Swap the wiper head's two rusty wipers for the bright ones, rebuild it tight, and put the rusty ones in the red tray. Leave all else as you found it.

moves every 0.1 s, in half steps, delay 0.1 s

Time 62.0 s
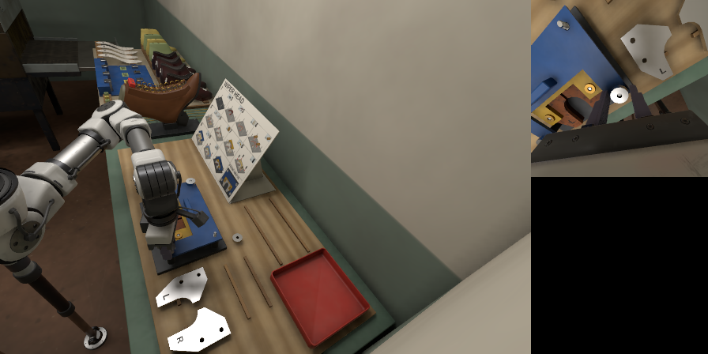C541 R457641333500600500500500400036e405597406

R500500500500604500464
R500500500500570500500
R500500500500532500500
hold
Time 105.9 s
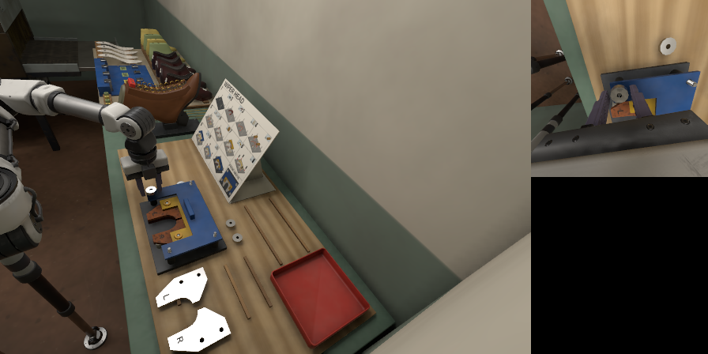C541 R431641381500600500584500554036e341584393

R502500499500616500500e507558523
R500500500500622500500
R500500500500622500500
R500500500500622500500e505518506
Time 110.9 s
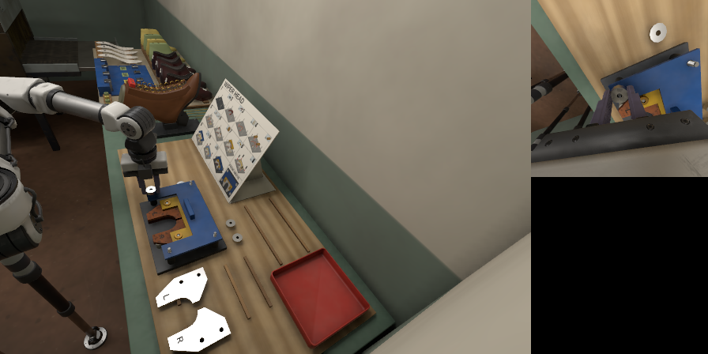C541 R431641381499600500591501541027e341582392

R500500500500472500500
R502500499500540500500
R500500500500590500500
R500500500500616500500e505560527
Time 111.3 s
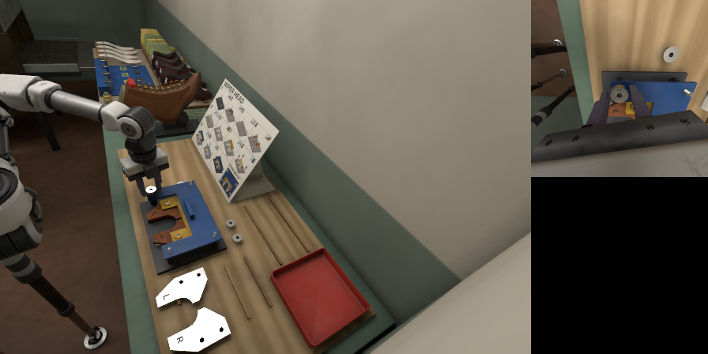C541 R431641381500600500579501562036e341581391

R500500500500622500500
R502500499500622500500
R500500500500622500500
R500500500500622500500e505530511
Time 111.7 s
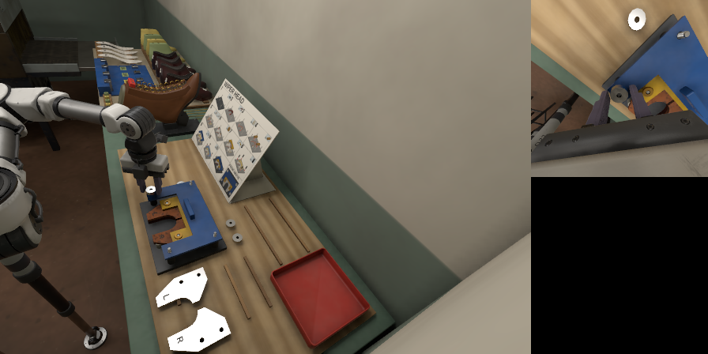C541 R431641381500600500600500494036e342592396

R500502500500622500500e501520506
R500500500500620500500e500500500
R500500500500620500500e501506502
R500500500500622500500e497496499
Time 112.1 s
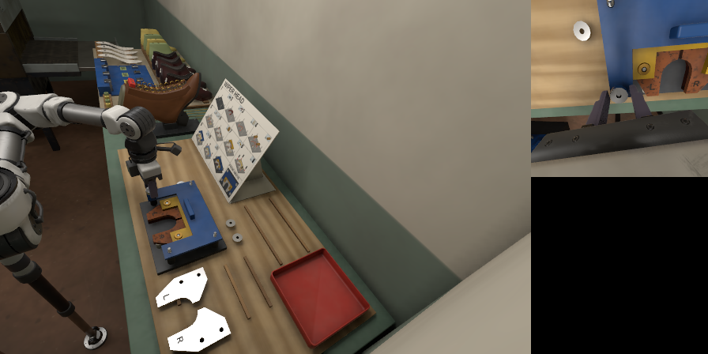C541 R431641381500600500552500414036e343597398

R500500500500622500500e498502501
R500500500500622500500e498488496
R500500500500622500500
R500500500500622500500e497498499
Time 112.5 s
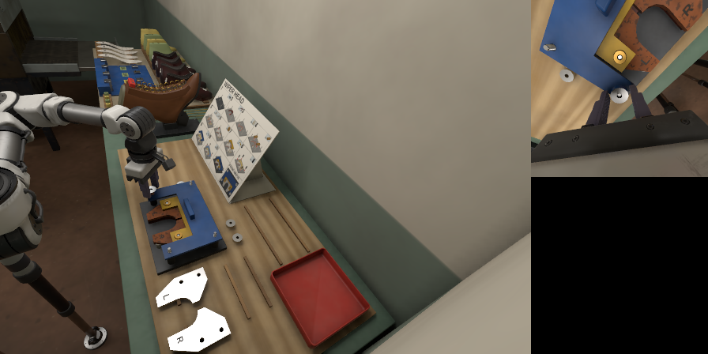C541 R431641381500600500469500405036e343597398

R500500500500622500500e501506502
R500500500500620500500e499494498
R500500500500622500500e501506502
R500500500500622500500e499494498
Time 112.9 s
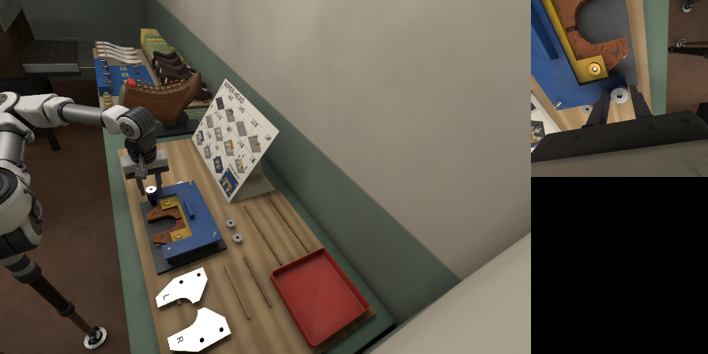C541 R431641381500600500408500461036e343597398

R500500500500622500500e501506502
R500500500500620500500e499496498
R500500500500614500464e501506502
R500500500500576500500
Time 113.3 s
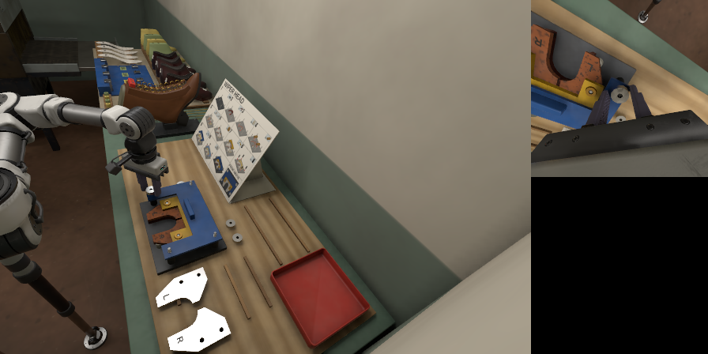C541 R431641381500600500406500534036e343598398

R500500500500534500500
hold
hold
R502500499500500500500
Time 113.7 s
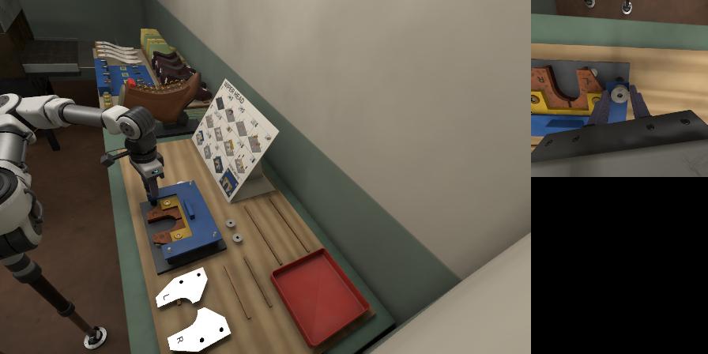C541 R431641381500600500430500572027e343599398

hold
hold
hold
R502500499500450500500
R502500499500402500500
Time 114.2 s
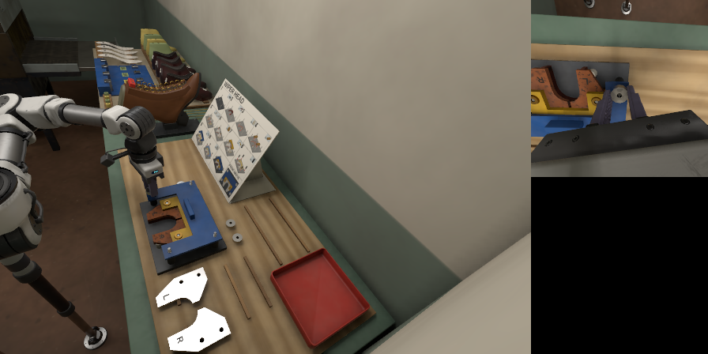C541 R431641381500600500429500570027e344599398

R502500499500376500500e487440480
R502500499500374500500
R500500500500372500500
R500500500500374500500
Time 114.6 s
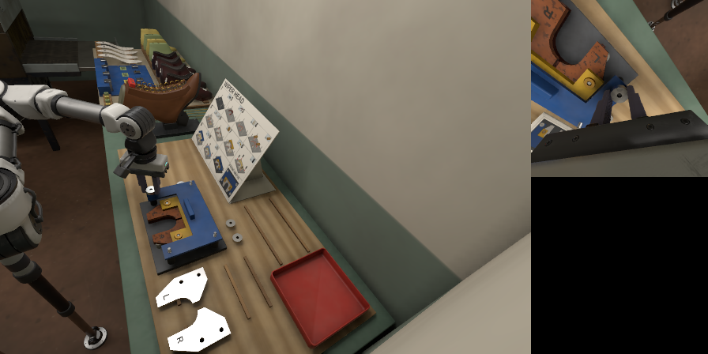C541 R431641381500600500400500493027e342589395

R502500499500374500500e498470487
R502500499500374500500e499494498
R502500499500374500500e501502502
R502500499500374500500e499506503
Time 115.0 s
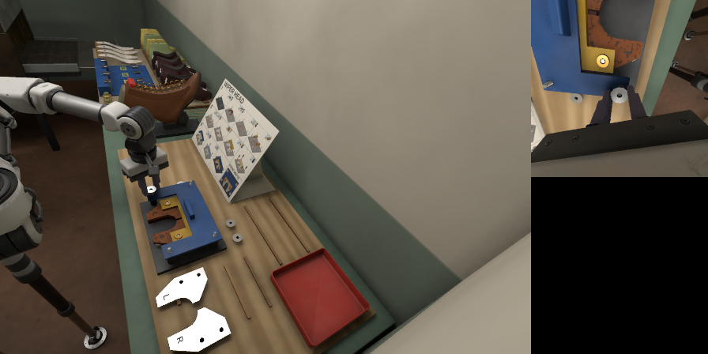C541 R431641381500600500443499418027e341582392

R502500499500374500500e499504503
R502500499500374500500e500498500
R502500499500374500500e498500501
R502500499500374500500e496494497
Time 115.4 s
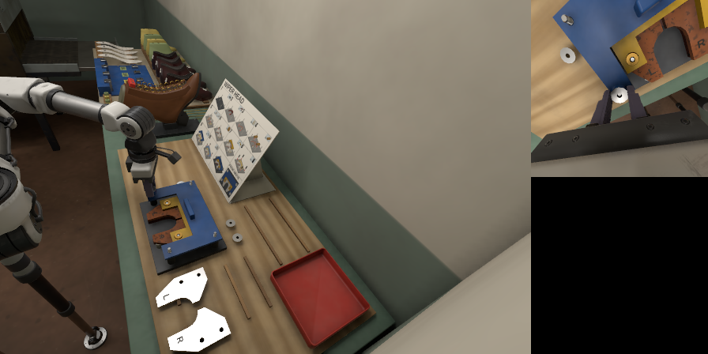C541 R431641381500600500528500404027e341582392

R502500499500374500500e500500500
R502500499500374500500e500508504
R500500500500374500500e500500500
R500498500500374500500e501502502
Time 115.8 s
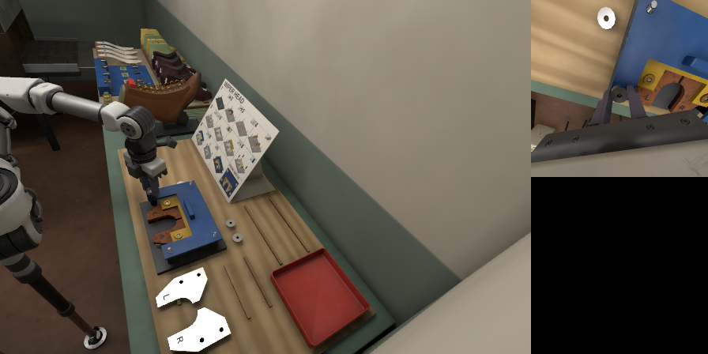C541 R431641381500600500592500461027e341582392

R500498500500374500500e501494497
R502496499500374500500e500498500
R500494500500374500500e502480490
R500496500500382500500e500490496
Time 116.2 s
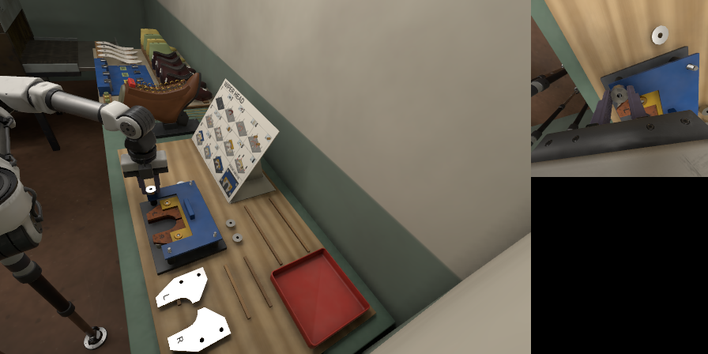C541 R431640381500600500589500546027e341581392

R500498500500424500500e500502500
R500500500500468500500
hold
R500498500
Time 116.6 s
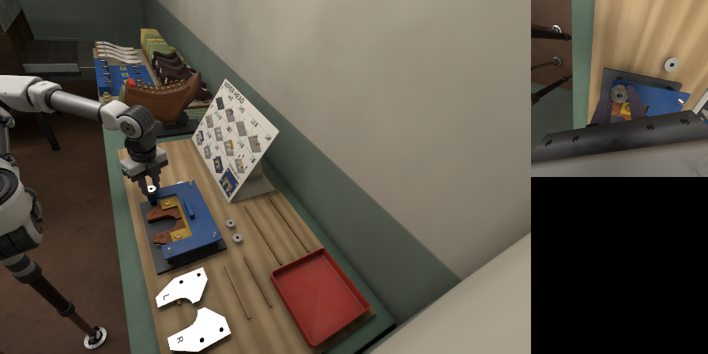C541 R431640381500600500559500581027e341581391

hold
hold
R500480500500516500500
R497462504500534500500
R489462519500554500500
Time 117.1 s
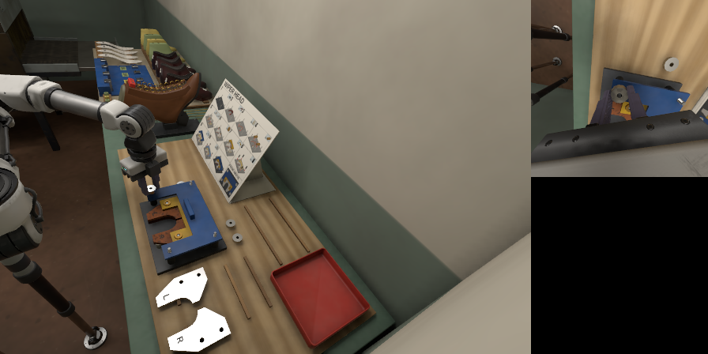C541 R431639381500600500562500579027e341580391

R481480537500570500500e483550511
R474514550500584500500
R474548550500592500500
R479568538501590502500
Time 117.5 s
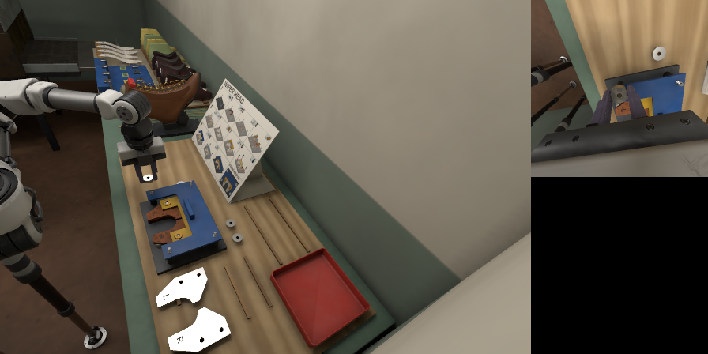C541 R427634387500600500591500542027e338589393

R486570525503584501500
R491564514502570499500
R495556507500554500500
R498544501500540500500
